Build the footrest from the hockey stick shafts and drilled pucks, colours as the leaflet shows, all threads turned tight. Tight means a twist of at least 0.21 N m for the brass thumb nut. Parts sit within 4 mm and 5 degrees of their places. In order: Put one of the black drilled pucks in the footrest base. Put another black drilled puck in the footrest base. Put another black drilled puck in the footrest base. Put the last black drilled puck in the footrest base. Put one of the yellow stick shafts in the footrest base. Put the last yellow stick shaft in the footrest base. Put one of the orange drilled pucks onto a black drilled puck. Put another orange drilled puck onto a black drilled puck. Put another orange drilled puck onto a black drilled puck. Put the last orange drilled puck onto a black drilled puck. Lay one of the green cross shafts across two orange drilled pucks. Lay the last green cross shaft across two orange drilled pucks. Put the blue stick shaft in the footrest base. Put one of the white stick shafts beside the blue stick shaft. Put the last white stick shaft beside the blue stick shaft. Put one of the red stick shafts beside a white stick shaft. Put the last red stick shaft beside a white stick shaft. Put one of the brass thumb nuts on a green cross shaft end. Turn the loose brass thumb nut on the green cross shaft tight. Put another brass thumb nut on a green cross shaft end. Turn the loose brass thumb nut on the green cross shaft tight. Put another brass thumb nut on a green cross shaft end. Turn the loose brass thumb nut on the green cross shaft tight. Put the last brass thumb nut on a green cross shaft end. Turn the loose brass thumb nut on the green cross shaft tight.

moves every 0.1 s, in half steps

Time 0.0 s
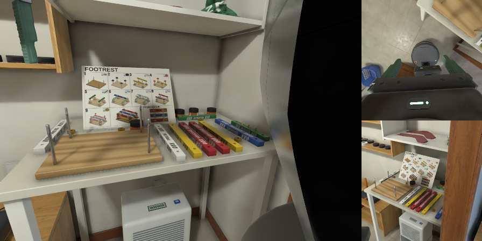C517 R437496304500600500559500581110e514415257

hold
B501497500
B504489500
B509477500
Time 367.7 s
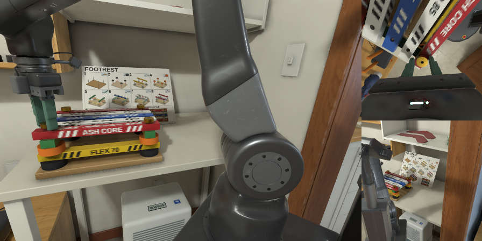C517 R418534354500600500591500459038e496432328

R502500501500390500500
R502498501500390500500
R503498499500390500500
R503498499500388500500
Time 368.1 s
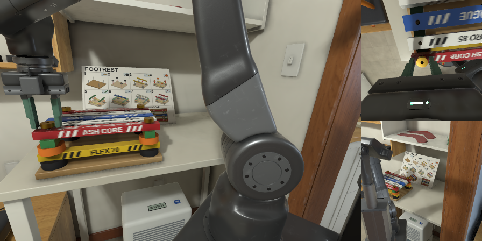C517 R418534354500600500591500541038e496432328

R502500501500388500500
R502498501500390500500
R502498501500390500500
R503498499500390500500
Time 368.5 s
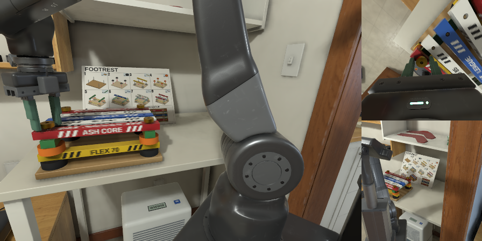C517 R418534354500600500529500596038e496432328

R503500499500390500500
R503500499500390500500
R502498501500390500500
R502498501500388500500
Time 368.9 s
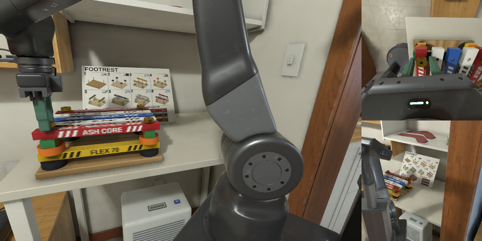C517 R418534354500600500448500586038e496432328

R502498501500388500500
R502498501500390500500
R503498499500390500500
R503500499500390500500
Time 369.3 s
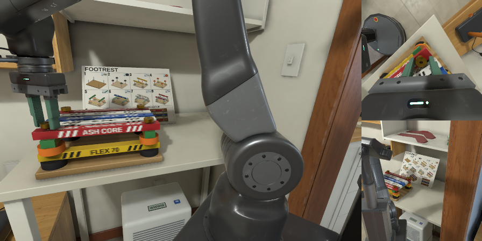C517 R418534354500600500402500518038e496432328

R503500499502390501500
R502498501502388501500
R502498501500388500500
R502498501500390500500
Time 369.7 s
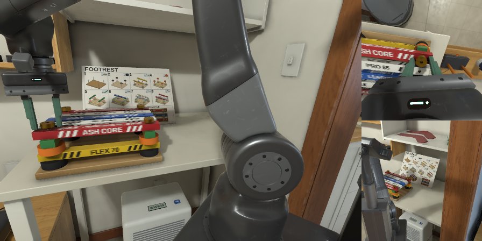C517 R418534354500600500422500438038e496432328

R502498501500416500500
R503498499500460500500
hold
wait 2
R502500501500500500462
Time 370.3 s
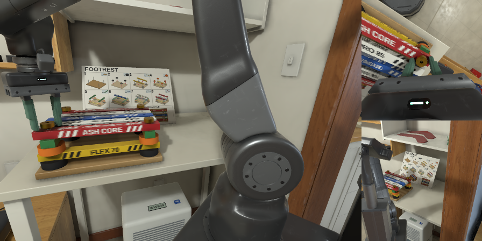C517 R418534354500600500442500419038e496432328

hold
hold
hold
hold
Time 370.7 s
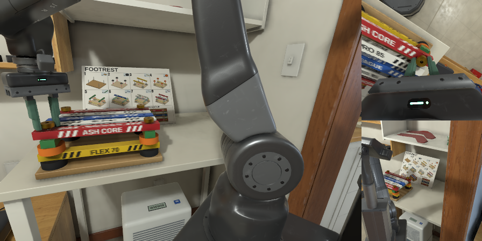C517 R418535354500600500442500419027e496432328

R503498499
R503498499500526500500
R503498499499570502500
R503498499499600502500
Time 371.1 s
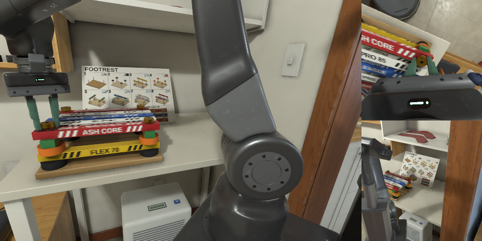C517 R418535354500600500424500435027e496432328

R503498499500610500500
R503498499500610500500
R501498498500610500500
R501498498500612500500
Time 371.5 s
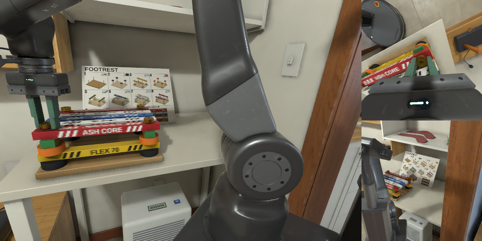C517 R419535354500600500401500513027e496432328

R501498498500612500500
R498498499500610500500
R498498499500610500500
R498498499502610501500
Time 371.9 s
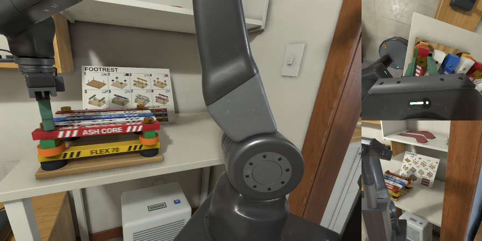C517 R419535354500600500444500583027e496432328

R498498499502610501500
R497498501499612502500
R497498501501612503500
R497498501502610501500
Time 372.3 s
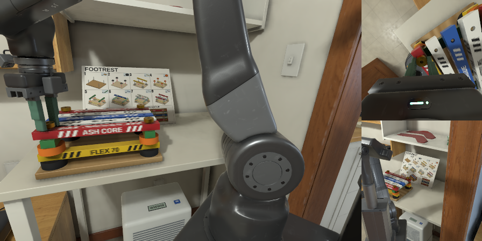C517 R419535354500600500526500597027e496432328

R497498501501610503500
R497498503501612503500
R498498504502612501500
R498498504502610501500
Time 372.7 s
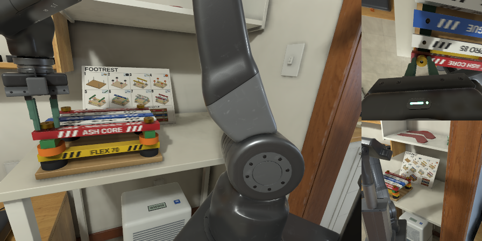C517 R419535353500600500589500545027e496432328

R498498504502610501500
R500498504502610501500
R500498504502610501500
R500498504502612501500
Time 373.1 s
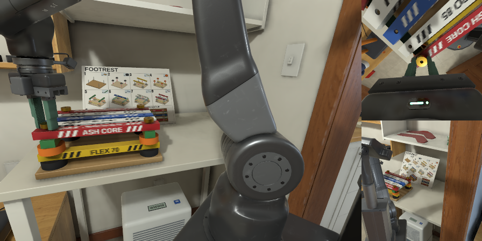C517 R418535353500600500593500463027e496432328

R502498505500612500500
R503498503500610500500
R503498503503610499500
R503498503501586498500
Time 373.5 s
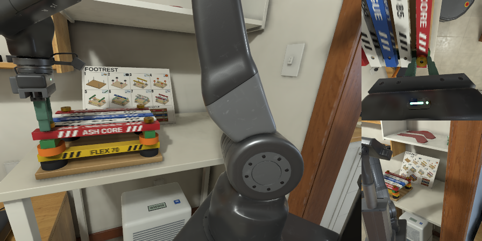C517 R418535354500600500534500406027e496432328

R503498503500542500500
hold
hold
R502498501500500500500
hold
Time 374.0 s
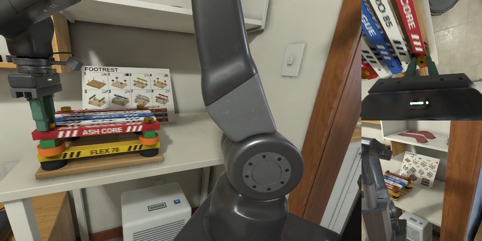C517 R418535354500600500516500401027e496432328

hold
hold
R502498501500500500511
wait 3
R504498502500496500500
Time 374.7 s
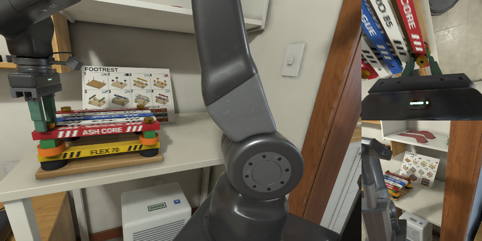C517 R418535354500600500516500401038e496432328

R504500500500460500500
R504498500500416500500
R502498501500394500500
R502498501500390500500
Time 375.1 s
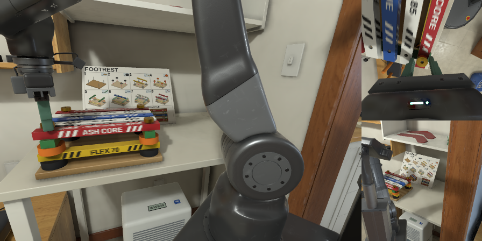C517 R418535354500600500571500430038e496432328

R502500501500390500500
R503498499500390500500
R503498499500388500500
R503498499500388500500
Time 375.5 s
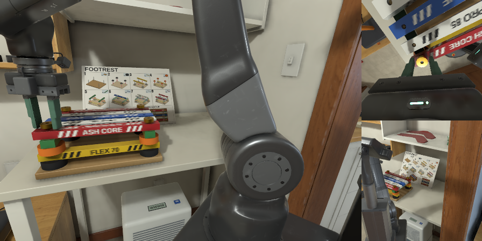C517 R418535354500600500600500507038e496432328

R502500501500390500500
R502498501500390500500
R502498501500390500500
R502498501500390500500
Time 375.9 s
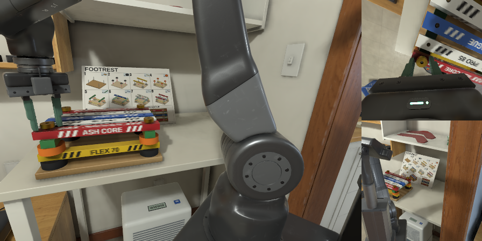C517 R418535354500600500561500579038e496432328

R502500501500390500500
R503500499500390500500
R503498499500388500500
R503498499500388500500
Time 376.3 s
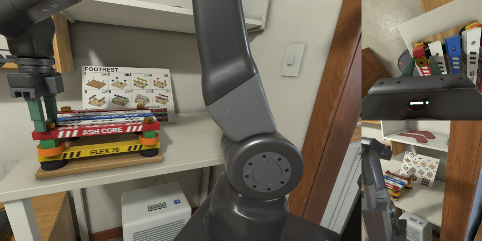C517 R418535354500600500481500598038e496432328

R502498501500390500500
R502498501500390500500
R502498501500390500500
R503500499500390500500
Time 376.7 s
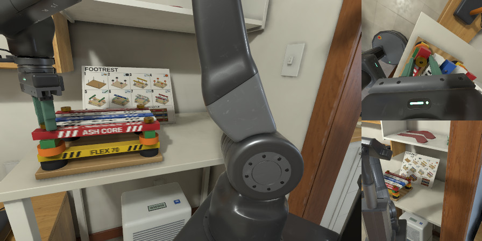C517 R418535354500600500414500551038e496432328

R503500499500388500500
R502498501500388500500
R502498501502390501500
R503498499502390501500
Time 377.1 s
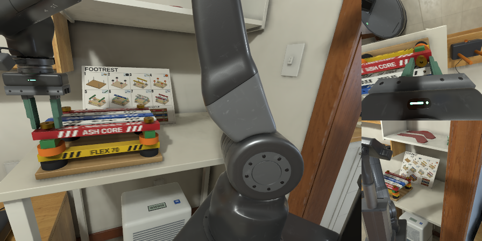C517 R418535354500600500405500470038e496432328

R503498499500390500500
R502498501500392500500
R502500501500428500500
R502500501500472500500
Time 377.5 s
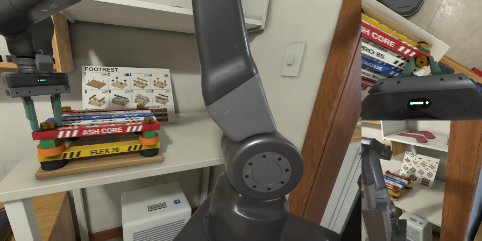C517 R418535354500600500442500419038e496432328

hold
hold
R503498499500500500462
hold
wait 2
